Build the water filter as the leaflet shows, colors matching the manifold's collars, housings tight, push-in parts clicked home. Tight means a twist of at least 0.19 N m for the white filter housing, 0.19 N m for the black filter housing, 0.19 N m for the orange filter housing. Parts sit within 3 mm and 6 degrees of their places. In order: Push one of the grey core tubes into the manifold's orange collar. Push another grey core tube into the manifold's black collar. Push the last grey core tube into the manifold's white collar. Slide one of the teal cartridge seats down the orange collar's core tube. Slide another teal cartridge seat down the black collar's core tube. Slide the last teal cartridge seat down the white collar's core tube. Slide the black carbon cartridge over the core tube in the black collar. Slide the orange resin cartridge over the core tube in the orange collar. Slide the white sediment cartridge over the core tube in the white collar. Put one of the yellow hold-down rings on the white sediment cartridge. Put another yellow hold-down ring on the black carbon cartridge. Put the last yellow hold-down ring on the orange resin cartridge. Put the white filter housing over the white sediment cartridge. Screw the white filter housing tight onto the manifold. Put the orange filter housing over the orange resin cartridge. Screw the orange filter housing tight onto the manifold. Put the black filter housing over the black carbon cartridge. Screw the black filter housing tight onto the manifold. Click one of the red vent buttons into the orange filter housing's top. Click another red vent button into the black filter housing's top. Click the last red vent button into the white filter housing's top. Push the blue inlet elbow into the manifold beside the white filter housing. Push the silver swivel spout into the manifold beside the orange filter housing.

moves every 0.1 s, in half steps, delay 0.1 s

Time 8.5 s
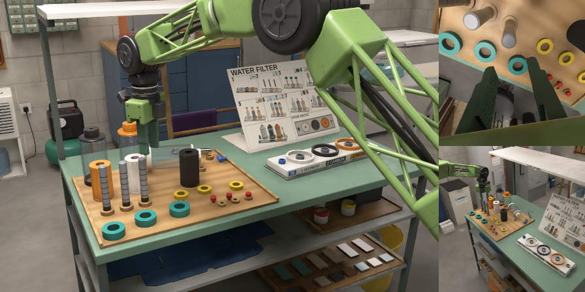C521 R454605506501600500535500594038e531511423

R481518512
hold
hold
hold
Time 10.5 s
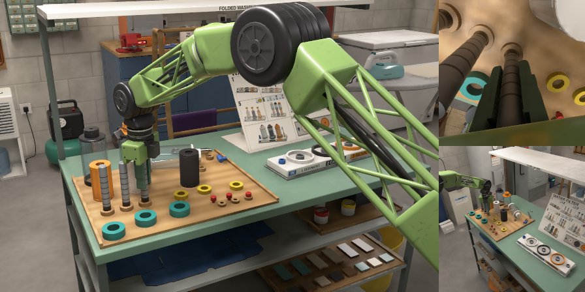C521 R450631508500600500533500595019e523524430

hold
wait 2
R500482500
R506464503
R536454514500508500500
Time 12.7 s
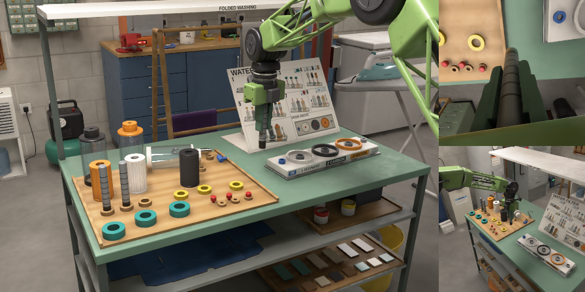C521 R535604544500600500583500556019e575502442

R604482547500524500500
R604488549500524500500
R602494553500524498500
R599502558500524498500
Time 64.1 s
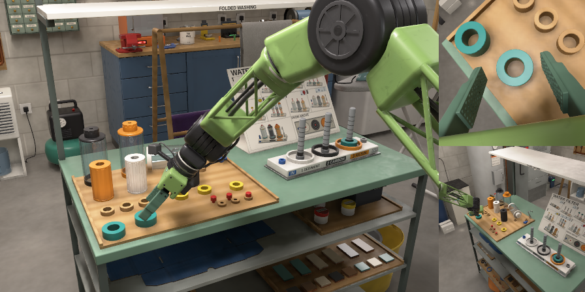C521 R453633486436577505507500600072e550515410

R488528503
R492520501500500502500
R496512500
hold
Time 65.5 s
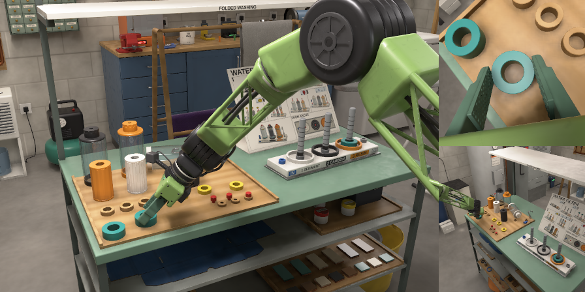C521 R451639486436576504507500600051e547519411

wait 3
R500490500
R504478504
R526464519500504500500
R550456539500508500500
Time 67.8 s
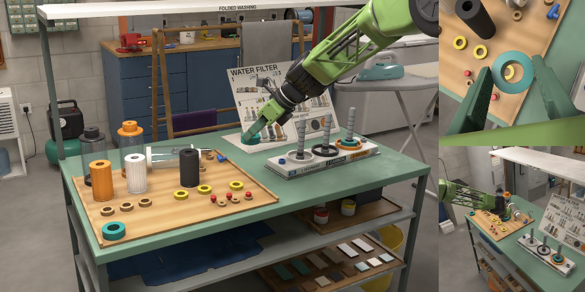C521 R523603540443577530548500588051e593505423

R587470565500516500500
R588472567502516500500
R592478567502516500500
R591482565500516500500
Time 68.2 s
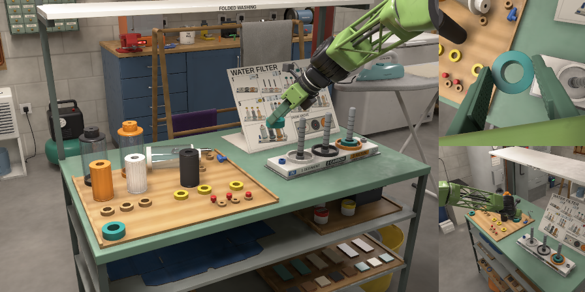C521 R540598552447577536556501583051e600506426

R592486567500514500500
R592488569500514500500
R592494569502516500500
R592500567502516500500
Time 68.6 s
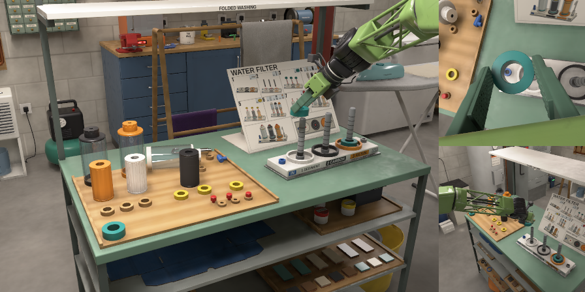C521 R562594568452577542566501575051e612512434

R589500565500516500500
R587504563500514500500
R566516549502512500500
R541524530502508500500
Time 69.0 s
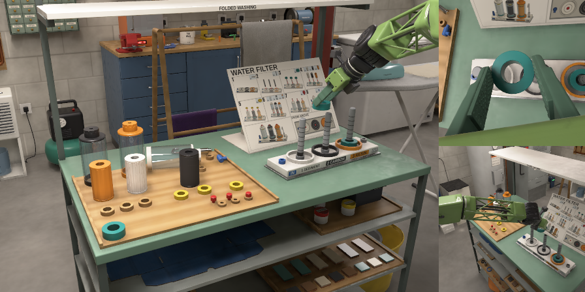C521 R579594581456577546573501568051e618519440

R517518512
hold
hold
hold
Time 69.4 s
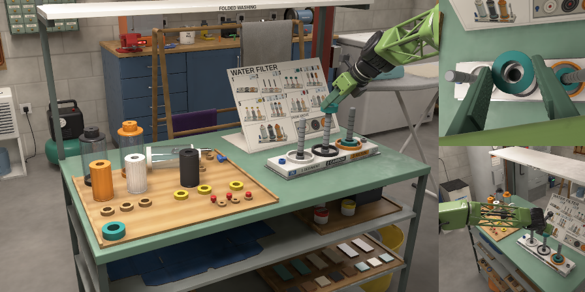C521 R584598585457576548575500566051e621522442

R500510498
R500522498
R500538498
R500550498
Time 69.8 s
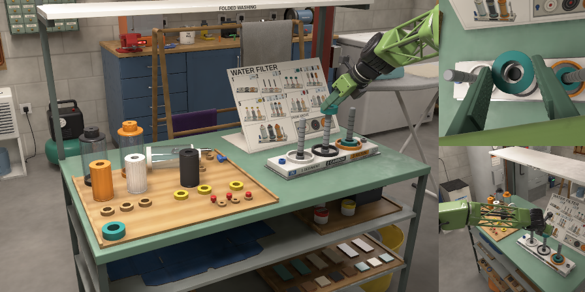C521 R584600584458576549575500566051e620522442

R500564500
R500576500
R500582500
R500576500
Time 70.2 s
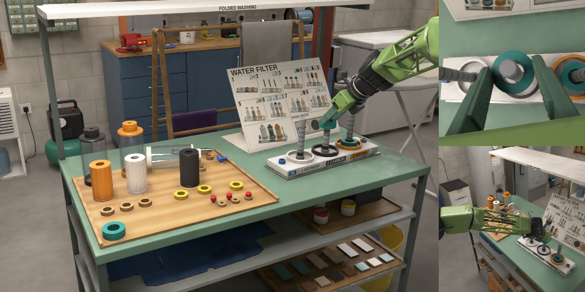C521 R584613584458576548575500566051e620526445

R500570500
R500558500
R500530498
hold
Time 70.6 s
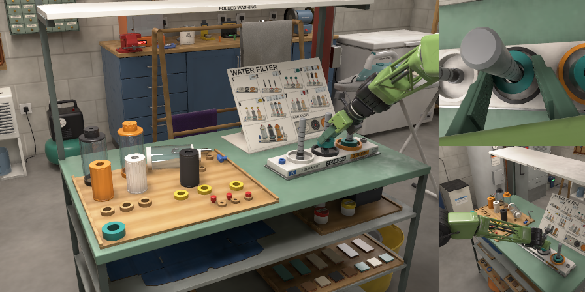C521 R584629584457576549575500566051e620532449

R500500500
hold
R502502500
R502504500
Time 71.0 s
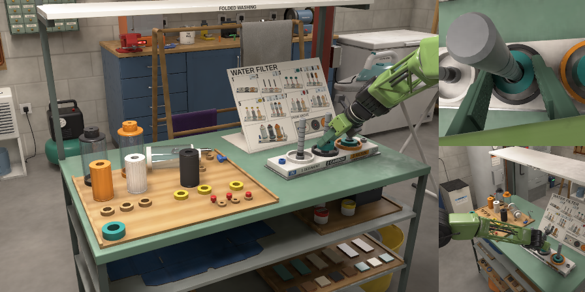C521 R584629584458576548575500566051e620532449

R502508502
R500510502
R500510500
R500514500
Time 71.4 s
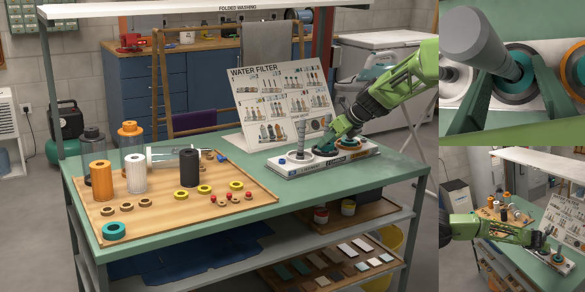C521 R584630584457576549575500566051e620533449

R500500500
R498500502
R498500502
hold
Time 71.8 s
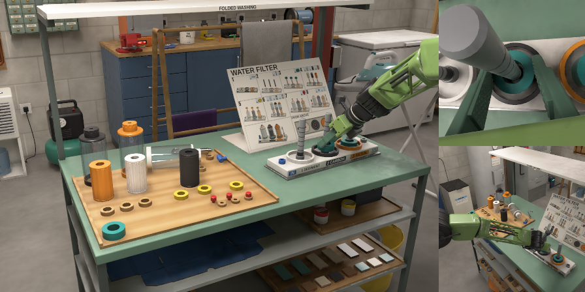C521 R584630584457576548575500566051e620533449

hold
hold
R500496500
R500494500
hold
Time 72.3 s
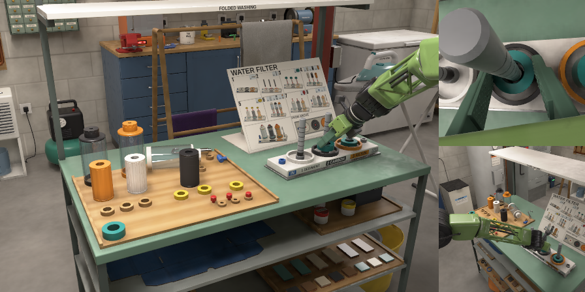C521 R584630584458576548575500566051e620533449

hold
R500500500
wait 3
R500502498
R500506498
R500510500
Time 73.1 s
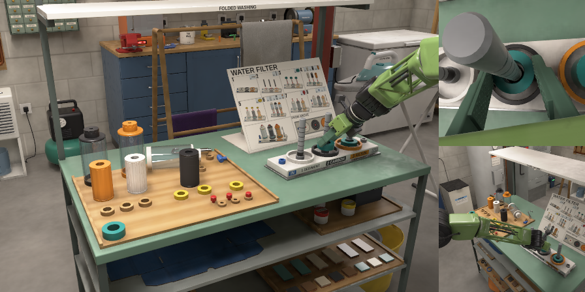C521 R584630584458576549575500566051e620532449

R500510500
R500508500
R500506500
R500506500
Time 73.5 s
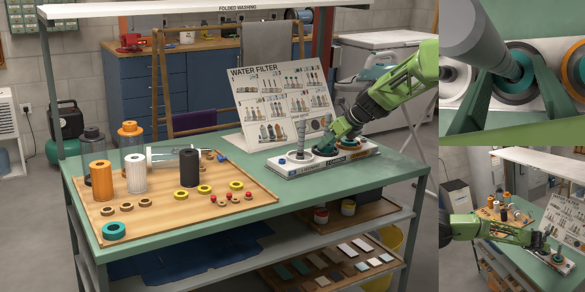C521 R584631584458576549575500566051e620533449

R500504500
hold
hold
R500498500500500500511
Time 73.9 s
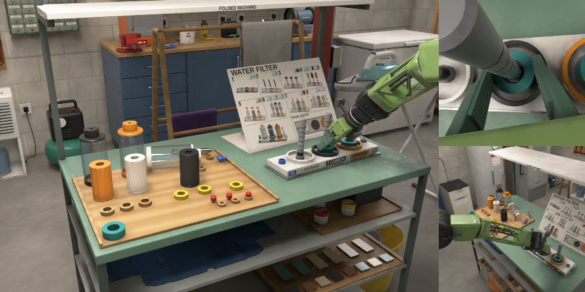C521 R584632584458576548575500566051e620534450

hold
R500500500
hold
R500488500
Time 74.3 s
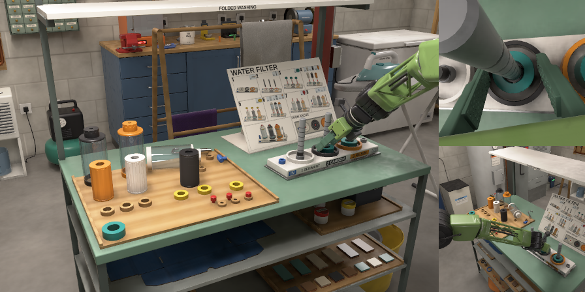C521 R584632584458576548575500566062e620534450

R500464500
R500440500
R500428500
R500422500
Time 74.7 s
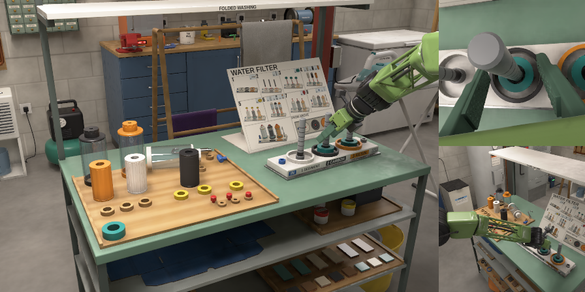C521 R584622584458576548575500566062e620529447

R500416500
R500418500
R500420500
R485420490500496500510
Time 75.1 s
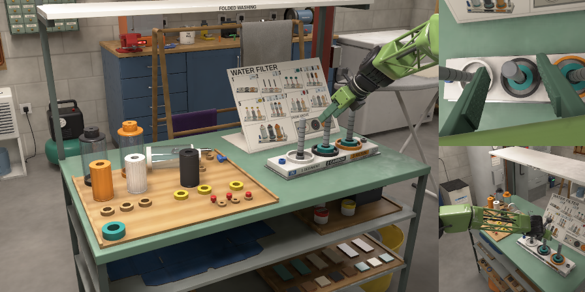C521 R584606584458576549575500566062e620524444

R457428470500488500500
R430438451500482500500
R417450440500478500500
R409466435500476500500
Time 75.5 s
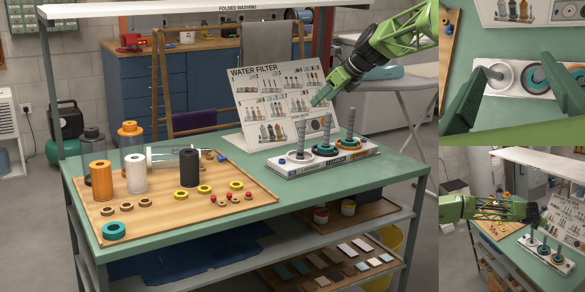C521 R574591577453577544569500573072e617517438

R404484432500476500500
R402500428498476500500
R404512428498474500500
R406522430500474500500
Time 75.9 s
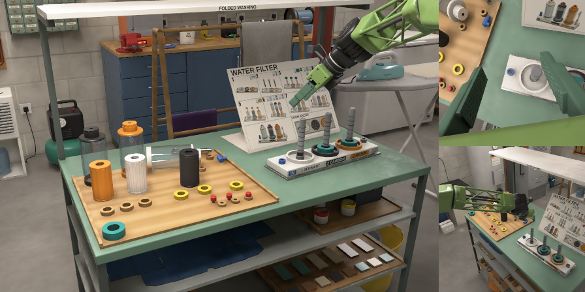C521 R551589560445577534553500585072e607509430

R408528431500476500500
R406528430498478500500
R406532432498476500500
R408534429500476500500
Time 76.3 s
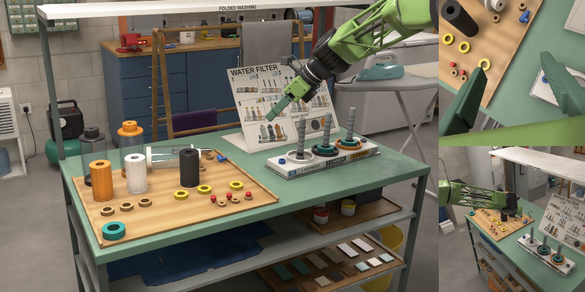C521 R533595547441577525540500592072e600507426

R410534429500476500500
R408532429498476500500
R408532431498476500500
R408532431500478500500
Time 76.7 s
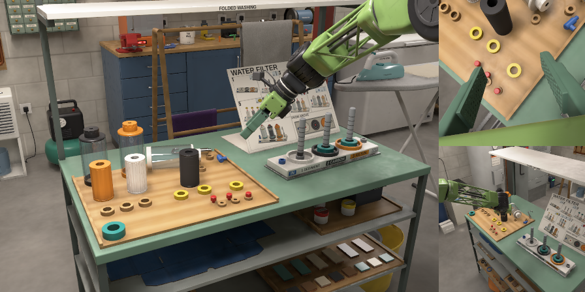C521 R511603530437577513521500598072e588507423

R410532431500478500500
R410532429500476500500
R408532431498476500500
R410530429498476502500
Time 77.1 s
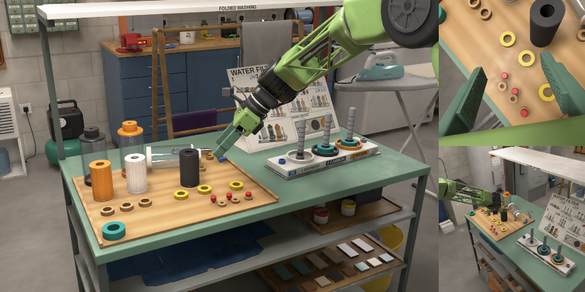C521 R494609517436577504506500600072e579508421

R410534431500476500500
R410532431500476500500
R410532429500478500500
R412532431500478500500
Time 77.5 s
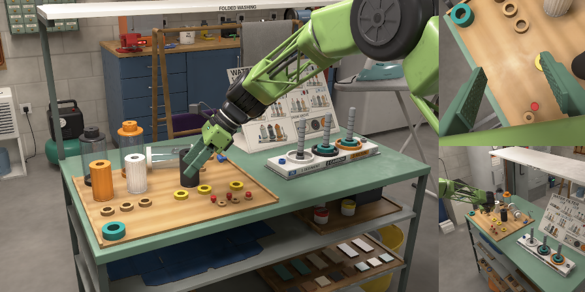C521 R472617500437577491487500599072e564513418

R410530429500476500500
R410534431498476500500
R412532431498478500500
R412532433500478502500
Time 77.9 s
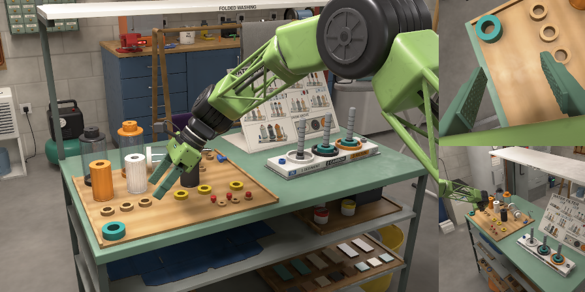C521 R456622487439577481472501596072e554518416

R412534431500478502500
R425534442500480500500
R447536459500488500500
R470530479500494500500
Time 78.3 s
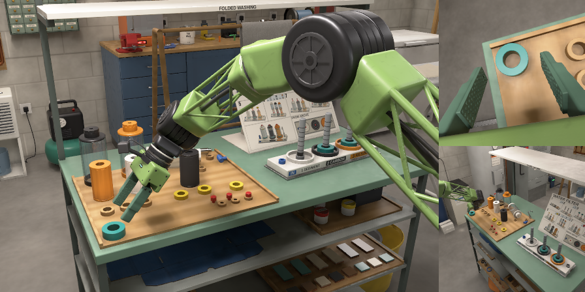C521 R439630473442577473457500590072e541526413

R487514491
hold
hold
hold
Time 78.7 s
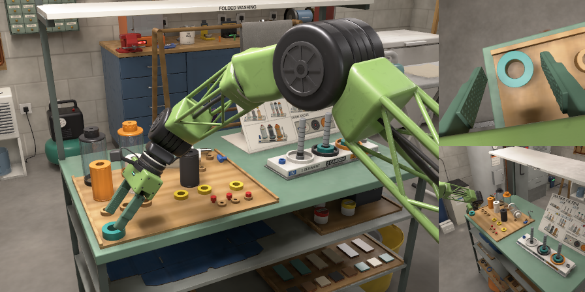C521 R436632472443577472456500590072e538529412

R496514498
R492528499500500502500
R490532497
R494522497
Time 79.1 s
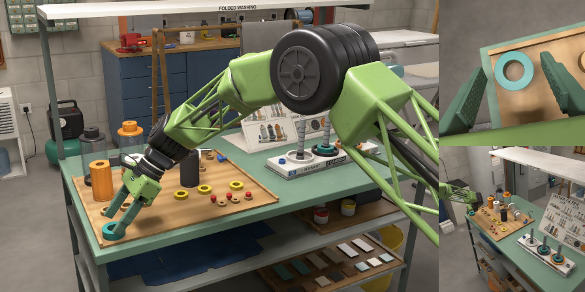C521 R435637471442576472456500590072e537531413

R496512498
hold
hold
R500498500500500500470
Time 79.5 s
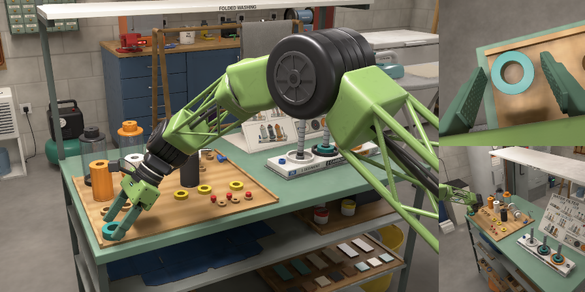C521 R434639471442576472456500590072e536532413

hold
hold
hold
hold
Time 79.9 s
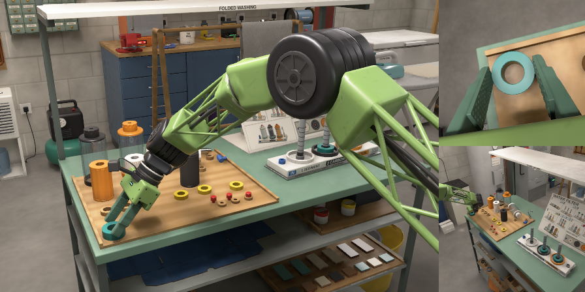C521 R434639471442576472456500590052e536532413

hold
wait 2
R500490500
R504480504
R528466521500508500500
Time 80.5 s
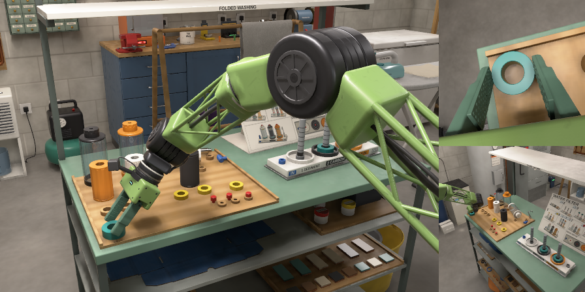C521 R434637471442576472456500590051e537531413

R555458544498518500500
R575456560500522500500
R584466568500524500500
R586468571500526500500
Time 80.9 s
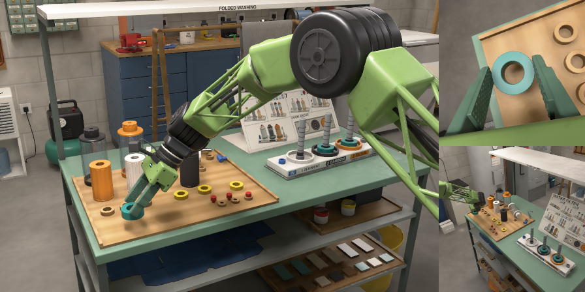C521 R448628483438576481470500595051e548523415

R588468571500528498500
R588470571500528498500
R588470571500526500500
R588468573500526500500
